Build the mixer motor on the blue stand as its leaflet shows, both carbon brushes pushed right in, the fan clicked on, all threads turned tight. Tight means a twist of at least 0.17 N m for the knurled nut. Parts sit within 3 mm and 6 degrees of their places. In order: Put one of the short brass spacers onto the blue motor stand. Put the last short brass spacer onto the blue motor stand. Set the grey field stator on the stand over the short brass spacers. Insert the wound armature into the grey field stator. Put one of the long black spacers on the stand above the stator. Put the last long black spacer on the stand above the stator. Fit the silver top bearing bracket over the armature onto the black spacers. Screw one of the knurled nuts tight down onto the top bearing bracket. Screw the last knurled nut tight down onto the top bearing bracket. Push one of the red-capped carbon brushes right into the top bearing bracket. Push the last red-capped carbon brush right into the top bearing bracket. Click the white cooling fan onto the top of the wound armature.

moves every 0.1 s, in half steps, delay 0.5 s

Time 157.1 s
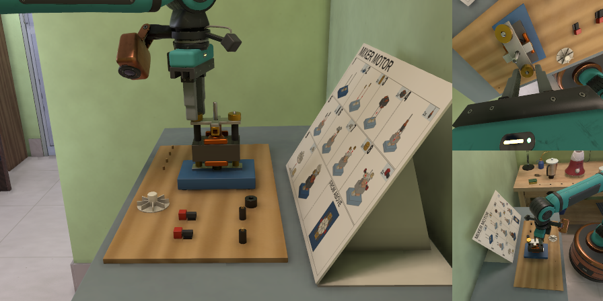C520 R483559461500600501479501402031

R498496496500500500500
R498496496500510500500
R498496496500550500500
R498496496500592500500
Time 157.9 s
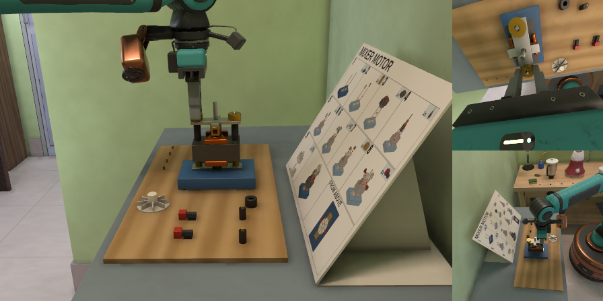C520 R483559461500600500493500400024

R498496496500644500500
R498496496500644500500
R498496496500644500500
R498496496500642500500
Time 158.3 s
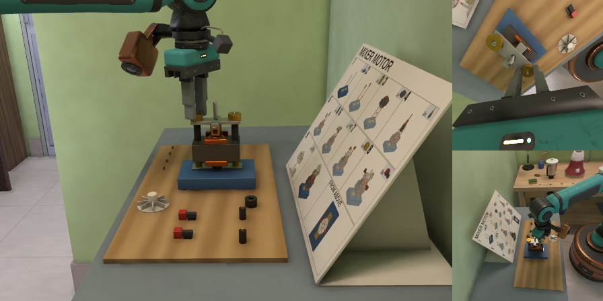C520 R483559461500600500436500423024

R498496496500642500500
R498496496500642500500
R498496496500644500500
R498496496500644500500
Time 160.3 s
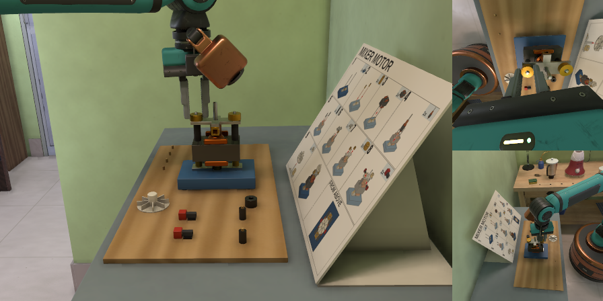C520 R483560461500600500600500503024

R497496498499504502500
R497496498500524500500
R497496498500548500500
R497496498500568500500
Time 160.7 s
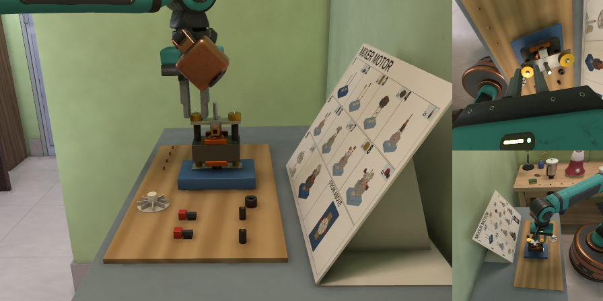C520 R483560461501600500599499486023

R497496498502572501500
R497496498502554501500
hold
hold
R498496499500494500500
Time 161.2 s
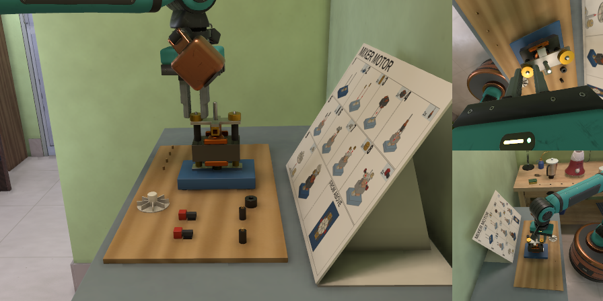C520 R483560461501600500596499471022

hold
hold
hold
hold
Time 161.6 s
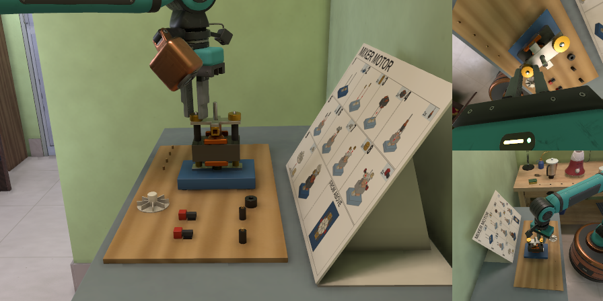C520 R483560461501600500584500446022

R498496499500498500510
R498496499500500500509
hold
R498498496
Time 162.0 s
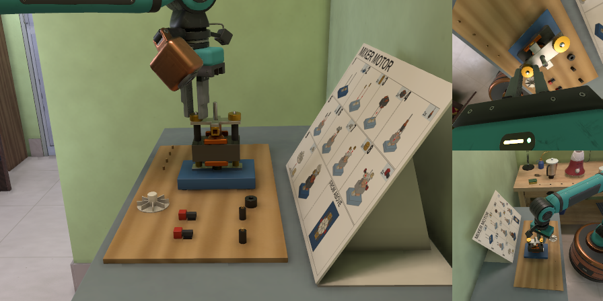C520 R483560461500600500585500448022

hold
hold
hold
hold
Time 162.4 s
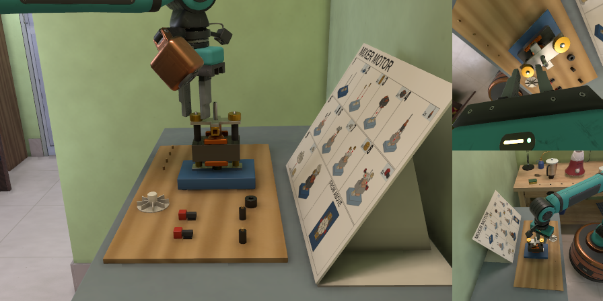C520 R483559461500600500586500448031

R498484499
R497470498
R497454498
R495446494500498500500
R491454484499494502500
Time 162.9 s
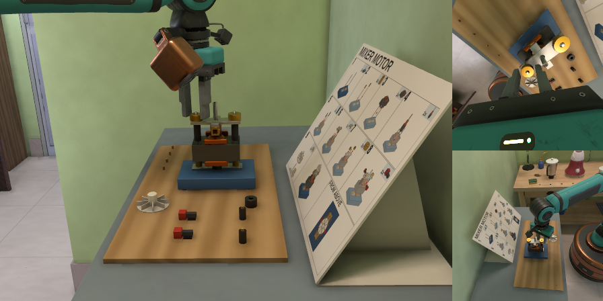C520 R483559461500600500585500448031

R488470472496486502500
R483488461491476503500
R480500455487464505500
R480510452484458506500
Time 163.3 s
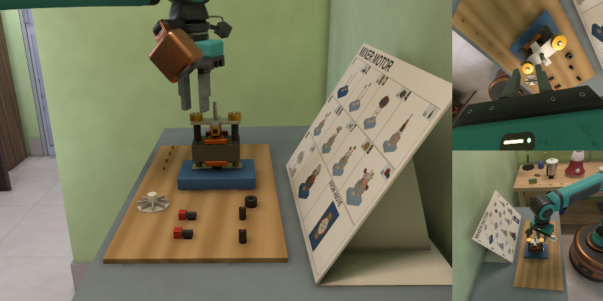C520 R483555461500600500585500448031

R481516450483456508500
R482520449482456505500
R481520450481456504500
R481520450480454501500
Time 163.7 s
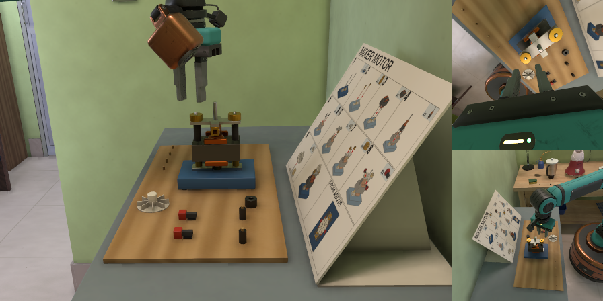C520 R481551456499600496591499458031

R482520451480454501500
R482522451481454499500
R484522453481456499500
R484522453481456496500
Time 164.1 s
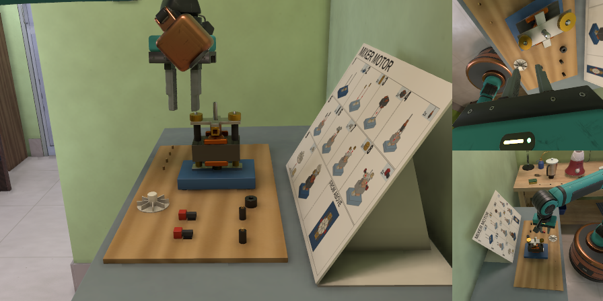C520 R478554449498599487598500480031

R486522454481456496500
R487524455480454494500
R487522455481454492500
R486522457481454492500
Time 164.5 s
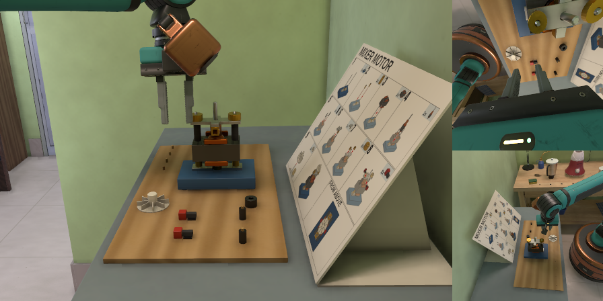C520 R475558441503597475600499509031

R486522457482456490500
R488524458484456491500
R490524459485456490500
R490524459486454488500
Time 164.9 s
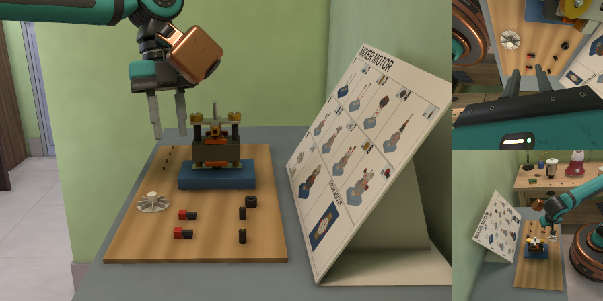C520 R474562434511594467595499531031

R491524460486454485500
R490524462486454485500
R490524462487454484500
R490524462489456485500
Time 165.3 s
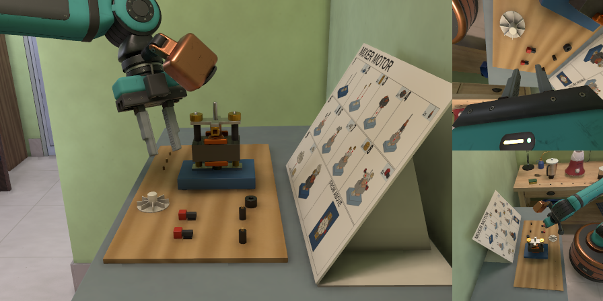C520 R472567427526589462582500557031

R492526463490456483500
R492526463492456483500
R492526465492454483500
R492526465494454481500
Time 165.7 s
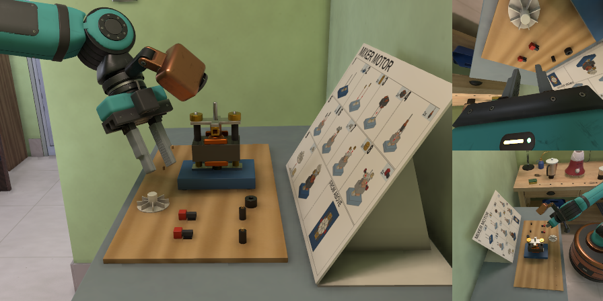C520 R470571421543583464564500576031

R494526467494454481500
R497528469494454481500
R498528472496456481500
R500526476498460482500
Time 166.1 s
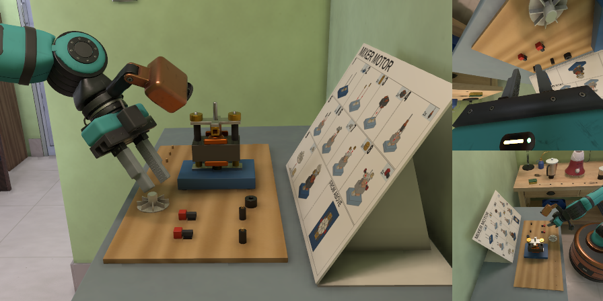C520 R469576415558577473543499590031

R505526479499466484500
R517528485500476490500
R528534490
R532530495
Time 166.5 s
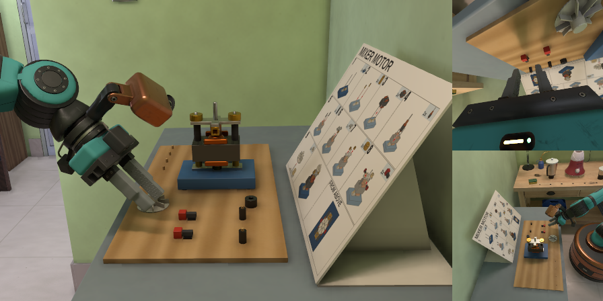C520 R469581409571569487518500598031

R526524498
hold
R504504501
hold
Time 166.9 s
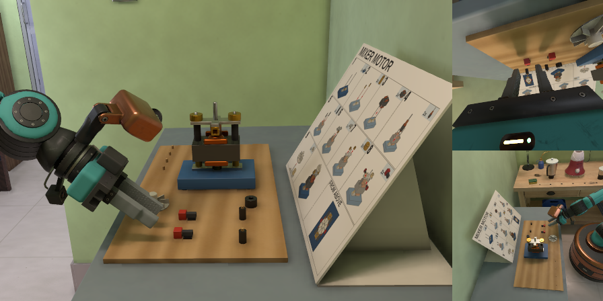C520 R471585407577564498503500600031

hold
R498498499
hold
R500498500
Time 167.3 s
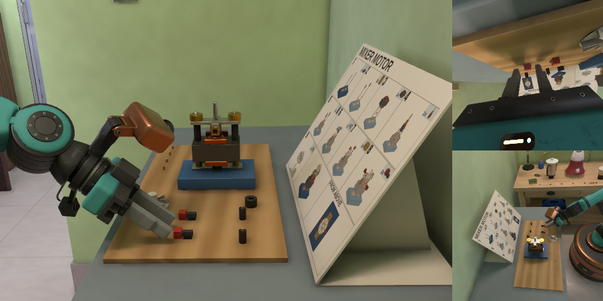C520 R475589407577564499502500600031

R503502499500502500500
R506504499500504500500
R506506499
R504504501
hold
R500498500
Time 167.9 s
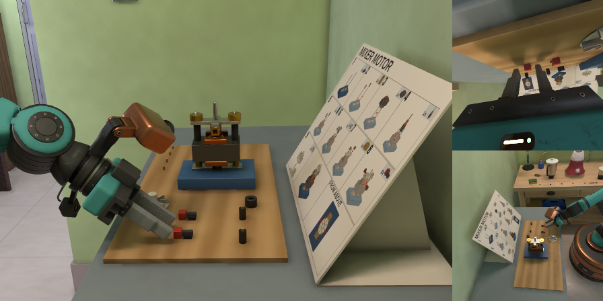C520 R475589407577564499502500600031

hold
R498496499500500500469
hold
hold
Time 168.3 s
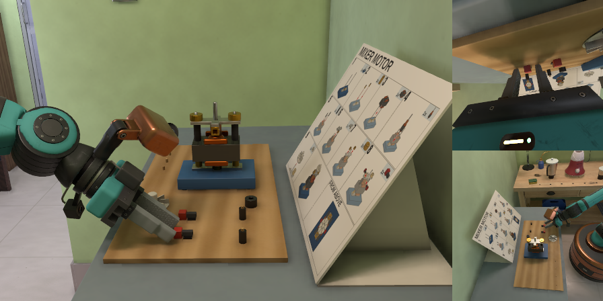C520 R476590407577564497504500600031

hold
R498492499
R497480501
R501468506500494500500
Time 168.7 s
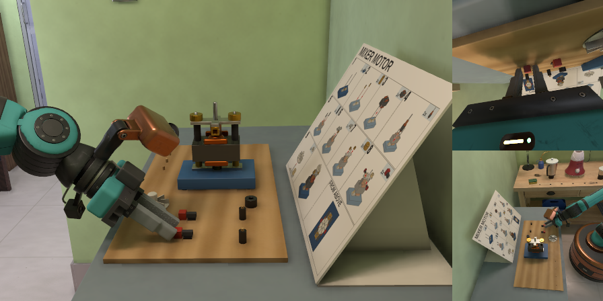C520 R476590407577564497504500600013

R504458512500484500500
R509456518500472500500
R510458524500464500500
R513462526500460500500
R514464529500460500500
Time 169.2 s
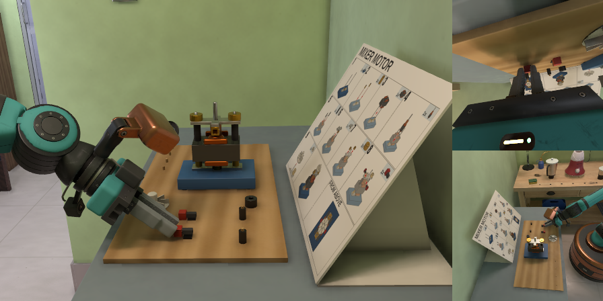C520 R476589407577564497504500600013

R516468530500460500500
R515468535501458498500
R516468537501454498500
R516466540501452498500
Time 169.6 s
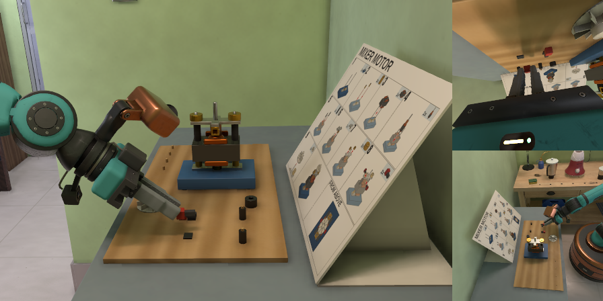C520 R478582410575565511486500599013

R516466540501450498500
R518468541500450500500
R518470541501450498500
R516470540501450498500
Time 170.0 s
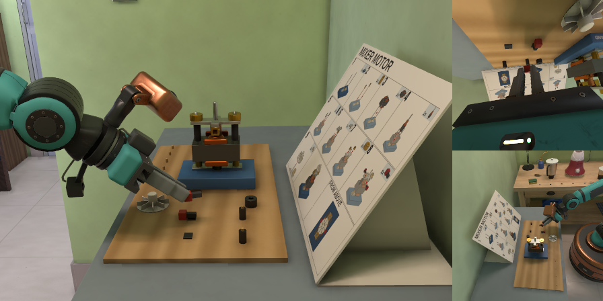C520 R481577415571565528464500593013

R516472540503450499500
R515470542502452501500
R516474540502452501500
R513476541500452500500
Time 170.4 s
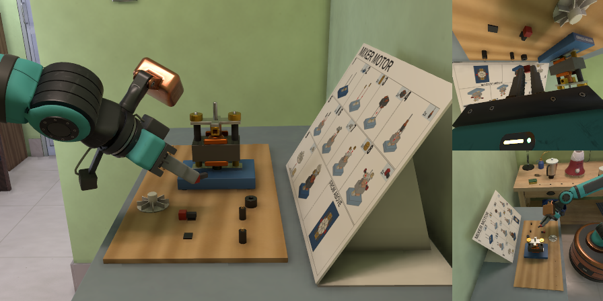C520 R484572422561565546439500580013

R513478541500450500500
R513478541500450500500
R513478541500450500500
R513482541502452501500
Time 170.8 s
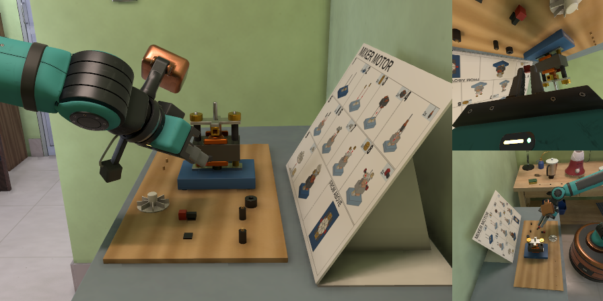C520 R486568428548564560422500563013

R512486542502452501500
R509492540502456501500
R505496535500462500500
R502502528500474500500
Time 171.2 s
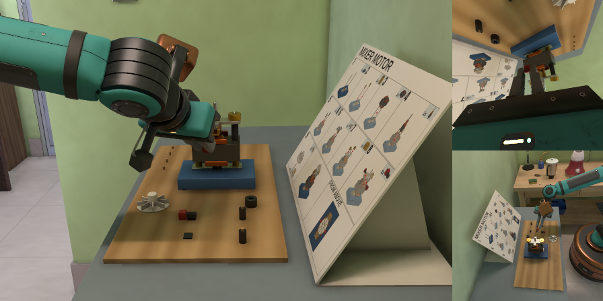C520 R489565435530564570408500539013

R501504523500484500500
hold
R500502507
hold
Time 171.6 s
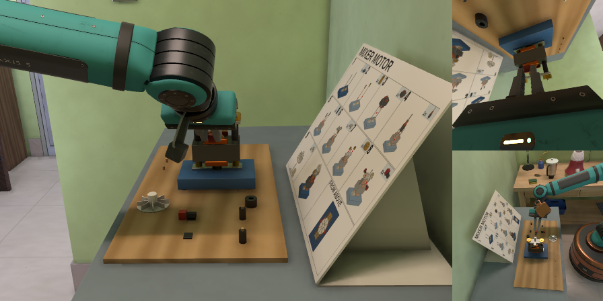C520 R491563441510564576401500513013

hold
R498498499
hold
R497496501
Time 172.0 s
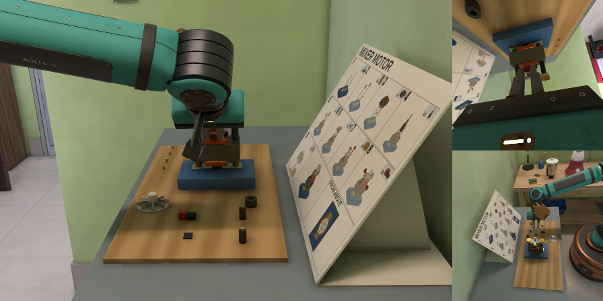C520 R492564445503564576400500504013

R498496503500502500500
R499496509500504500500
R499496512
R498496513
R498496513
R498498513
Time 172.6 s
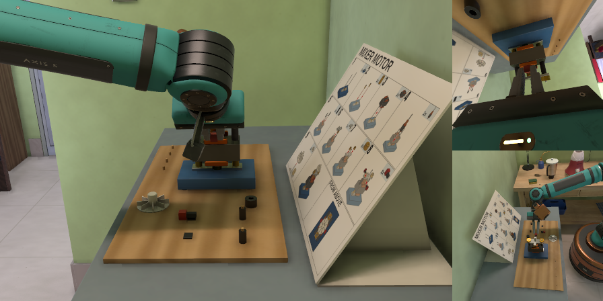C520 R492564445503564577400500504013

R498498513
R499498512
R499498512
R499498512
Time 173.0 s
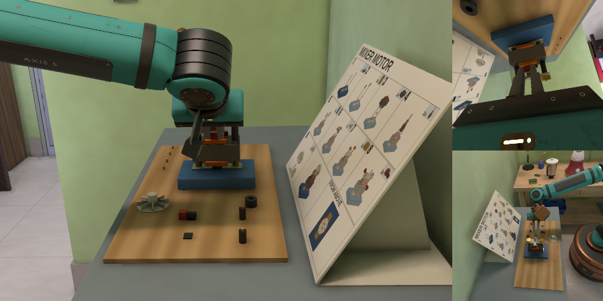C520 R492564447504564576400500506013

R500498514
R499496512
R499496509
hold
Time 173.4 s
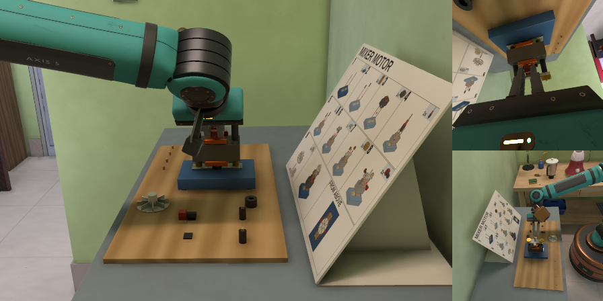C520 R492564450504564576400500506013

R497498501500500500500
hold
hold
hold
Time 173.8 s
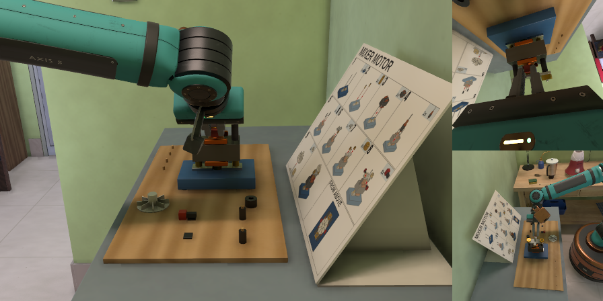C520 R492564451504565576400500506013

hold
hold
R498498499
hold
hold
